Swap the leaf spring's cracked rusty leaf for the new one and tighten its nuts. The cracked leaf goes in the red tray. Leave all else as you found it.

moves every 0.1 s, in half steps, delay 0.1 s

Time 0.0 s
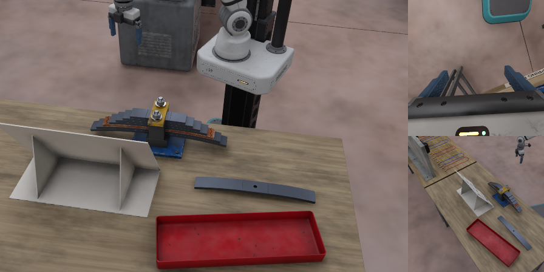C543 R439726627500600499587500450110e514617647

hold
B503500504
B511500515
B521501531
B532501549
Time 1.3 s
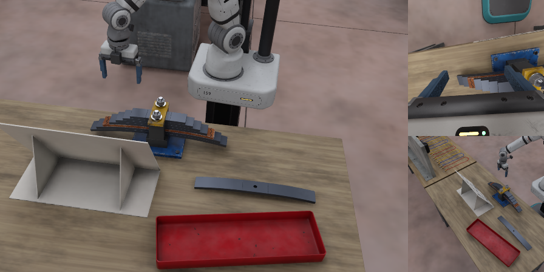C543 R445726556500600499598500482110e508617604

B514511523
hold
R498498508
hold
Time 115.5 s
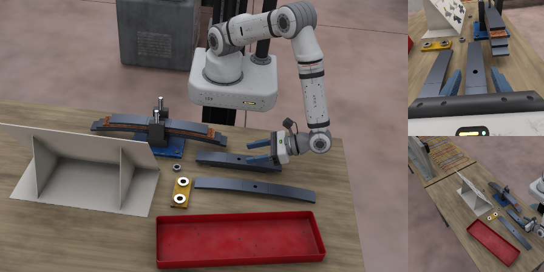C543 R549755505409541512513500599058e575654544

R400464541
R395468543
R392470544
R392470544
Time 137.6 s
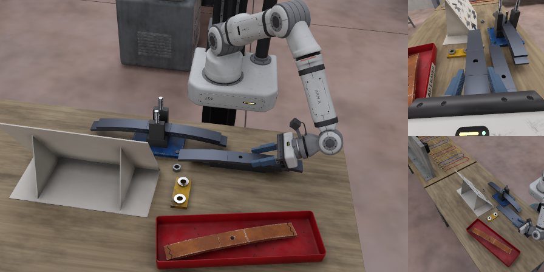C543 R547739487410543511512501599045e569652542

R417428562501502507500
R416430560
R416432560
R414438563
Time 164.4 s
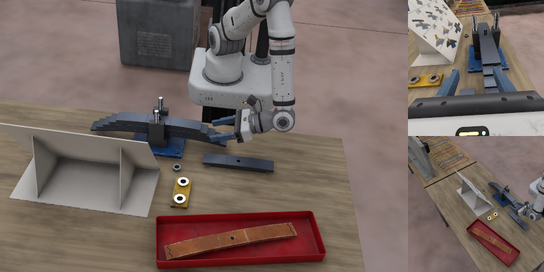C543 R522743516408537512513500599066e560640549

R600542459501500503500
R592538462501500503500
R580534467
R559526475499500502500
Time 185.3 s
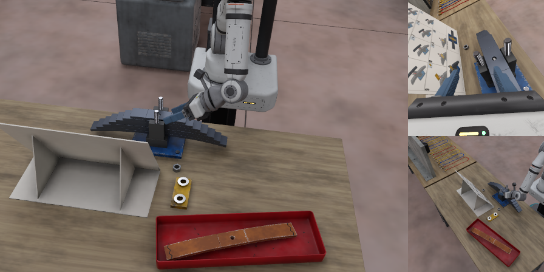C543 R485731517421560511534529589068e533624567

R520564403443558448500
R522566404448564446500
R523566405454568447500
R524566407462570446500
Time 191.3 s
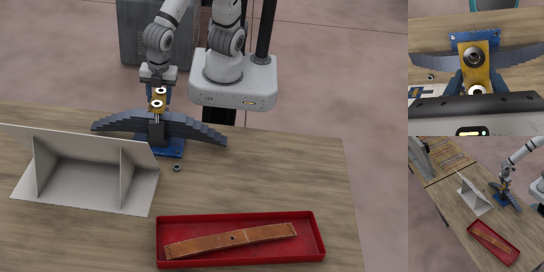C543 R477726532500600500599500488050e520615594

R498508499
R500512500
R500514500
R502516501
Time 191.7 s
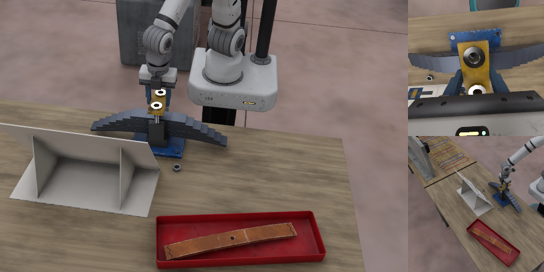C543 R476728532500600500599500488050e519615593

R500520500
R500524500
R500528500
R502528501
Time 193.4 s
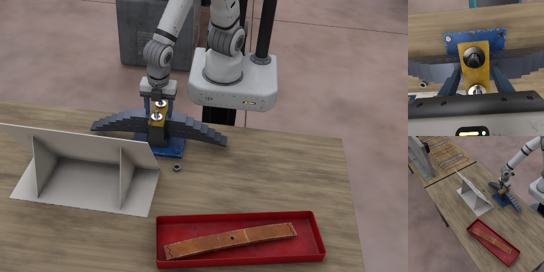C543 R476739532500600500599500488063e515618587

R485446495
R471430491
R451432486
R436452480
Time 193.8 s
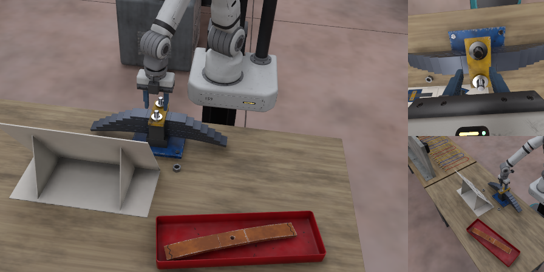C543 R473730531500600500599500488046e517616591

R421492475
R415530475
R413560474
R415574475500502500500
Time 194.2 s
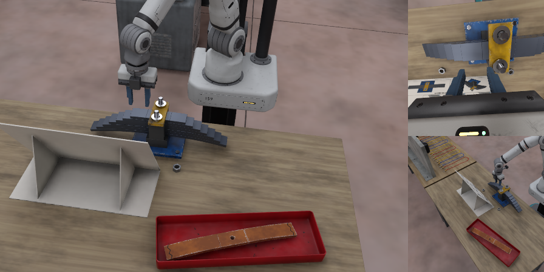C543 R461725527500600500599500488042e510619586

R415580475
R415582475
R415580475
R417580474
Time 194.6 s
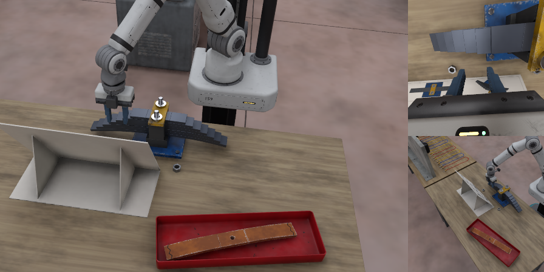C543 R442741521501600500599499487042e494629574

R423574476
R433566479
R448550484
R465532490
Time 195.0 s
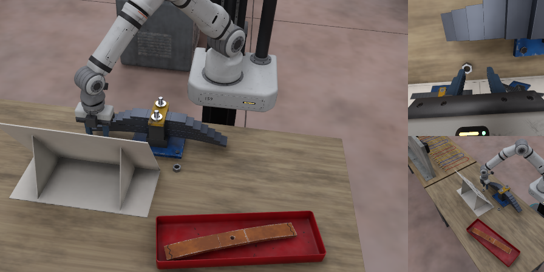C543 R426756516501600500599499487042e480642566

R483514494
hold
R500500500
hold
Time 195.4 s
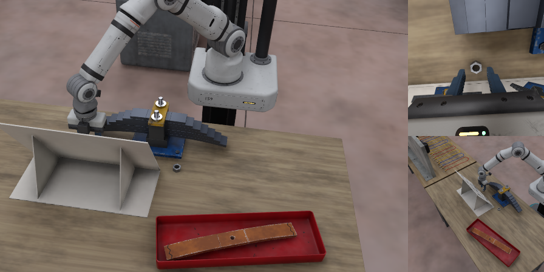C543 R421760515500600500599500487042e477647564

hold
R500508500
R501518498
R501530498
R501534498
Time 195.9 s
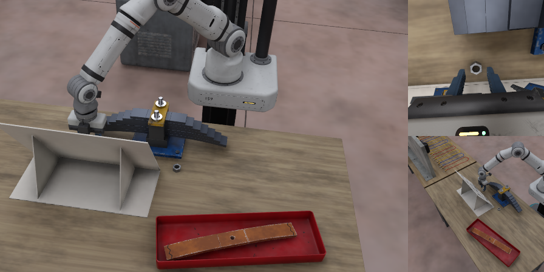C543 R421762515500600500599500487042e476648563

R501530498
R500522500500500500460
R500514500500500500460
R500506500500500500460
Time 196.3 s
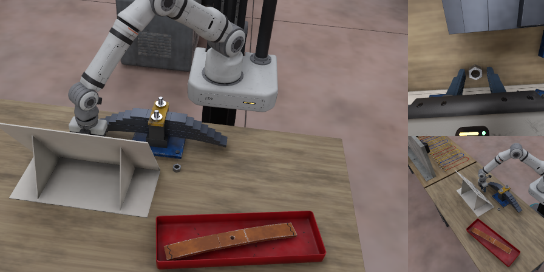C543 R422768514500600500599500487042e475651561

R500502500500500500460
hold
hold
hold
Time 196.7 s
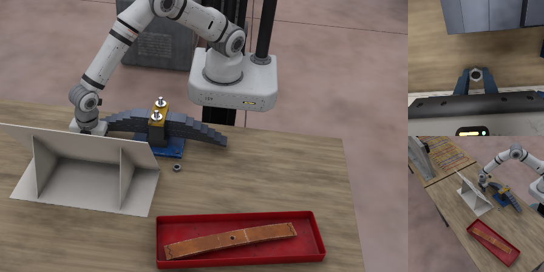C543 R421769514500600500599500487024e474651561

hold
R502494501
R504484502500494500500
R516464503500478500500
R531446504500456500500
R554432508500430500500
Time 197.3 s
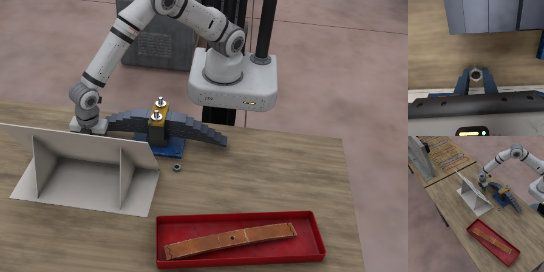C543 R423766515500600500600500493024e476649562

R568426511500408500500
R578424513501394498500
R583424513501388498500
R584424514501386498500
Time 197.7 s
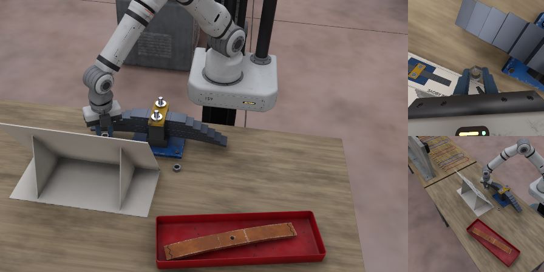C543 R433754516499600500591501541024e487636568

R586422515501384498500
R584422514501384498500
R584424514501384498500
R587430513501386498500
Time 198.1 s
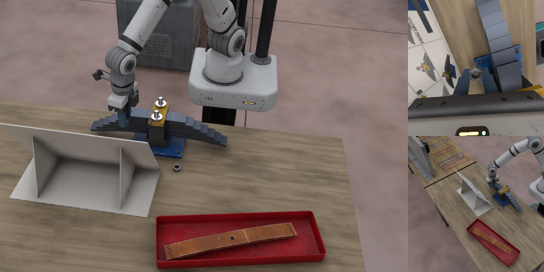C543 R452737519499600500525500597024e502625577

R587440513501390498500
R578462513501404498500
R564484511501422498500
R543502507501448498500
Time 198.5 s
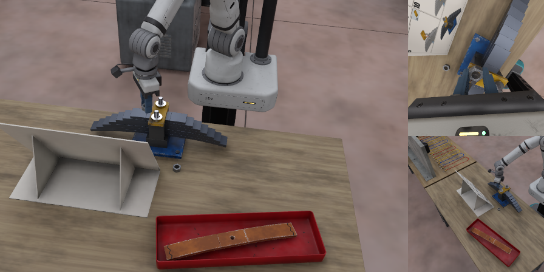C543 R468726522499600500459500591024e515618586

R525510503501470498500
R511508501
R503504499
hold
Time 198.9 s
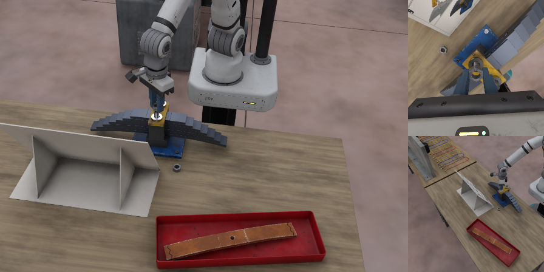C543 R476726523500600500432500573024e517617588

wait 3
R499502502
R499508502
R499512502
R500516500
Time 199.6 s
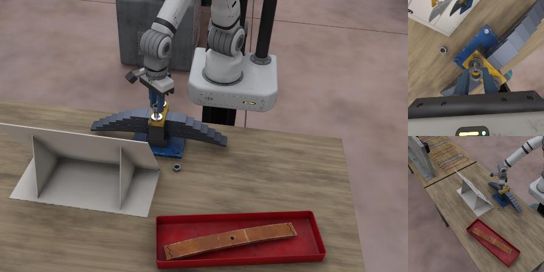C543 R476727523500600500432500573024e517617588

R500518500
R500518500
R500516500
R500512500
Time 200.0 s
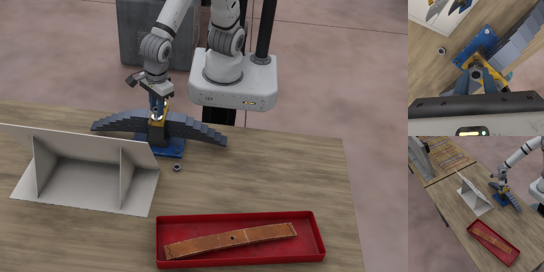C543 R475730523500600500432500573024e516618586

R500508500
hold
hold
R500500500500542500500
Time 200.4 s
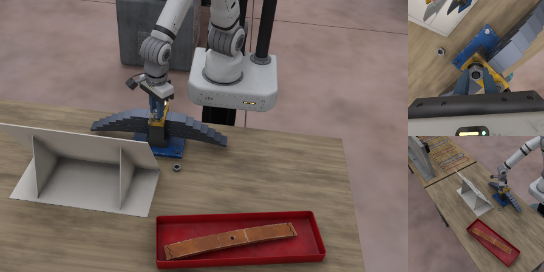C543 R475732523500600500432500573024e515618585

R500500500500584500500
R500500500499612502500
R500500500499614502500
R500500500499616502500
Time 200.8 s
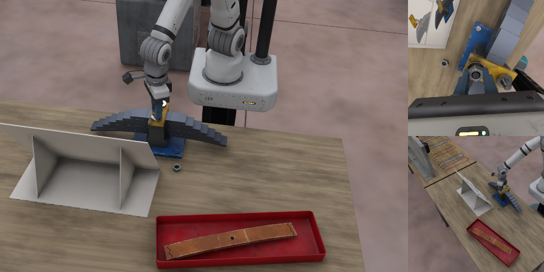C543 R475732523500600500462500593024e515618585

R499500502499618502500
R499500502499618502500
R499500502501616503500
R499500502501616503500
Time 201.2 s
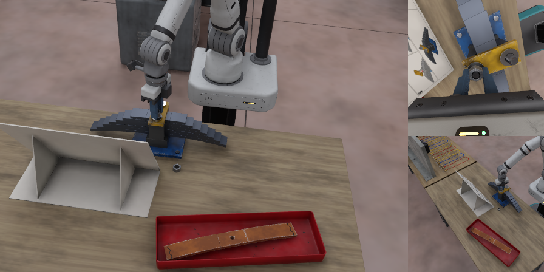C543 R475732523501600500550500587024e515618585

R498500504501618503500
R500500504501618503500
R500500504501618503500
R500500504502616501500
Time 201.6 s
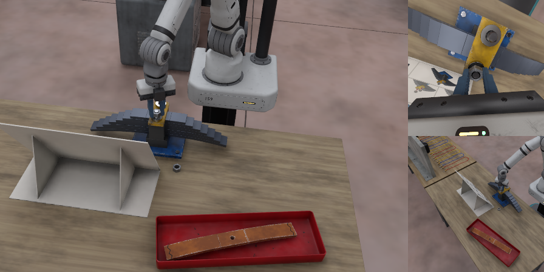C543 R475732523500600499597500523024e515618585

R502500505502616501500
R503500504502616501500
R503500504502618501500
R503500504502618501500
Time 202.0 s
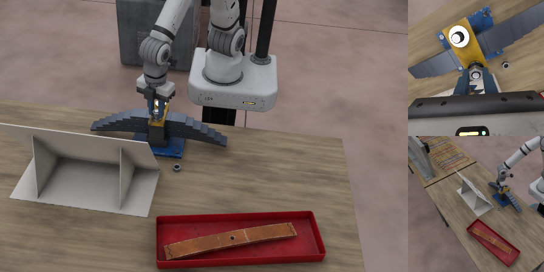C543 R475732523500600499584499446024e515618585

R503500504502618501500
R503500504502616501500
R504500502502616501500
R504500502502616501500
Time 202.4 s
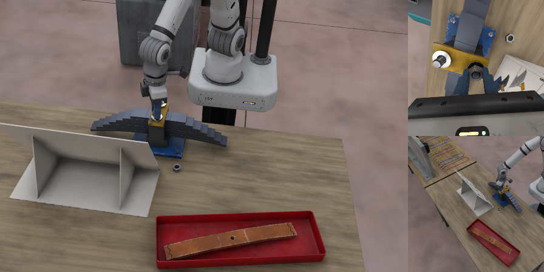C543 R475732523500600499518499402024e515618585

R504500502502618501500
R504500500502618501500
R504500500502618501500
R504500500502616501500
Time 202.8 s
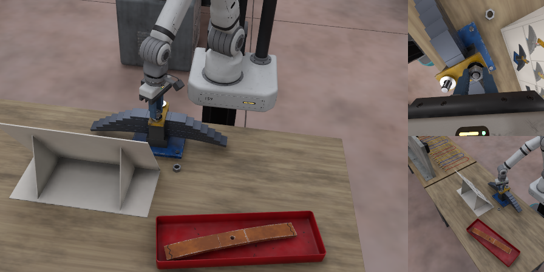C543 R475732523500600499441499419024e515618585

R503500499502616501500
R503500499500616500500
R503500499500612500500
R503500499500590500500
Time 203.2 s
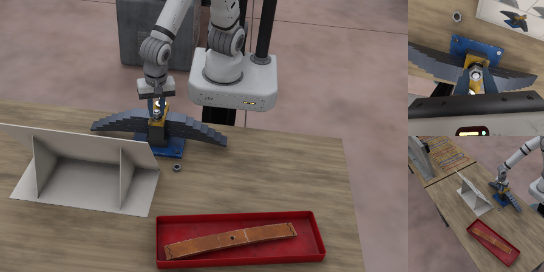C543 R475732524500600500401500486024e515618585

R501500498500562500510
R501500498500532500500
hold
hold
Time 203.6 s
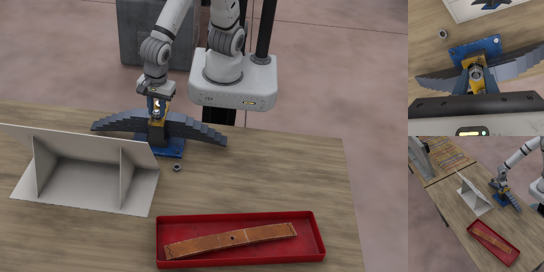C543 R475733523500600500406500533032e515618585

R500500500500492500500
R500498500500454500500
R500498500500410500500
R500498500501384498500
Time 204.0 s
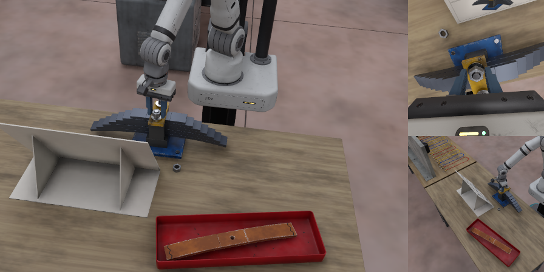C543 R475733523500600500405500530034e515618585

R500498500501380498500
R498500499500380500500
R500500500500380500500
R500500500500380500500
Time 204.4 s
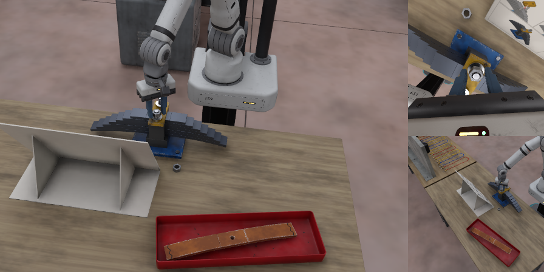C543 R475732523500600500411500454034e515618585

R500498500501380498500
R499498502501380498500
R499500502501380498500
R500500500500380500500
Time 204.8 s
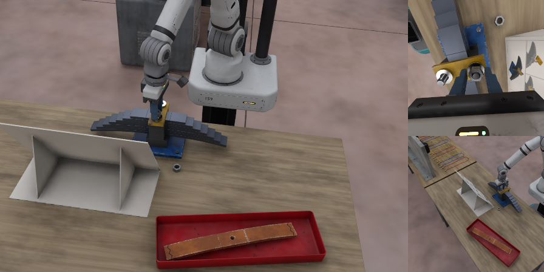C543 R475732523500600500474500403034e515618585

R500500500500380500500
R500500500500380500500
R500500500501380498500
R500500500501380498500
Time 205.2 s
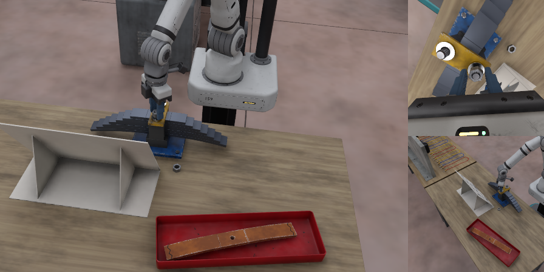C543 R475732523500600500562500422034e515618585

R500500500501380498500
R500500500500380500500
R500500500500380500500
R500498500500378500500
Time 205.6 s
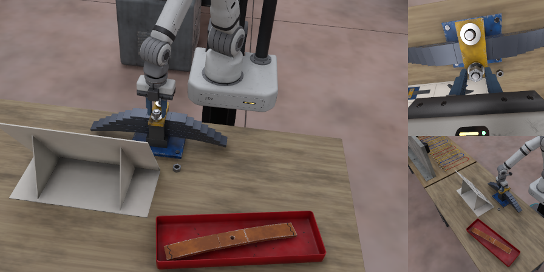C543 R475732523500600500600500493034e515618585

R500498500501378498500
R500500500501380498500
R500500500501380498500
R500500500500380500500
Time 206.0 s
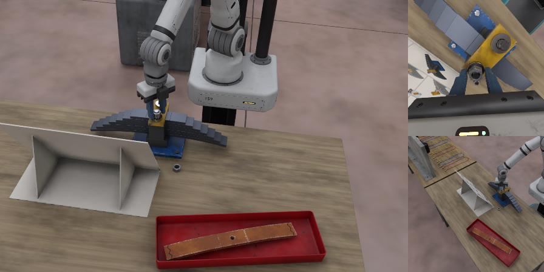C543 R475732523500600500578500562034e515618585

R500500500498384499500
R500500500500404500500
R500500500500428500466
R500500500500456500500
